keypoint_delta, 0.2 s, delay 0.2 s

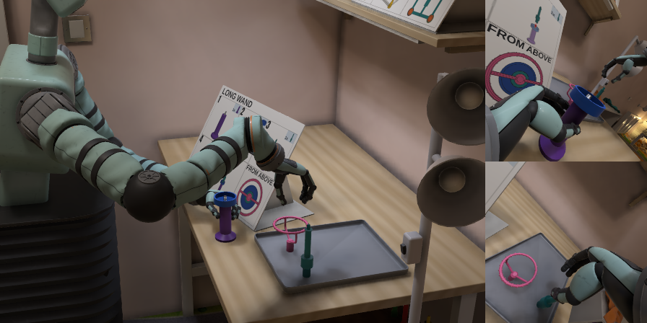R 111 638 1293, 5 100 3, 96 -6 28, 32, tips 12 18 104, 18 62 105, 3 62 105. L -44 750 1436, 23 17 -96, -97 0 -24, 23, tips 12 -21 104, 18 -55 105, 2 -56 105. Base. Camera 1555, 0 39 92, 100 0 0

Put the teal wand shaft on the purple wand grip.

R537505462485498485489504501t500499500i500501500m500501500 L500503500514502504486502497t503456475i499531484m501518492 B500500500
